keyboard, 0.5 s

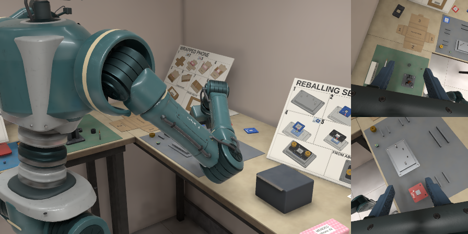R 82 520 1231, -16 84 52, 96 0 29, 64. L -400 301 1514, 41 86 30, 60 0 -80, 60. Base. Camera 638, -1 35 93, 100 2 0

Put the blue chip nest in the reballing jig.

B 41 12 -1.1
